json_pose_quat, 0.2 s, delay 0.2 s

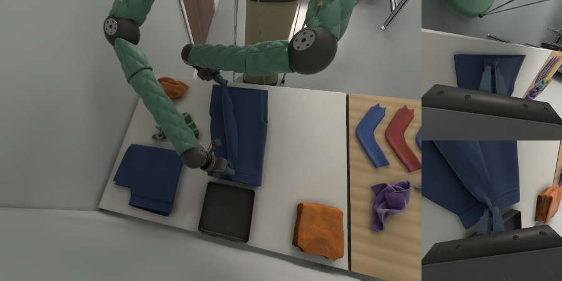R 832 -60 46, 0 59 -81, 0 81 59, 6. L 400 -179 59, 0 59 -81, 0 81 59, 6. Base. Camera 998 1 881, -32 -19 -93, -21 97 -13
{"right": {"position": [0.832, -0.060, 0.046], "rotation": [0.001, 0.002, -0.951, -0.310], "gripper": 0.006}, "left": {"position": [0.400, -0.179, 0.059], "rotation": [0.001, 0.000, 0.951, 0.308], "gripper": 0.006}, "base": [0.000, 0.000, 0.000]}

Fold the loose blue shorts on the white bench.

{"right": {"position": [0.832, -0.064, 0.033], "rotation": [0.001, 0.001, -0.950, -0.311], "gripper": 0.007}, "left": {"position": [0.398, -0.189, 0.038], "rotation": [0.000, 0.000, 0.951, 0.309]}}
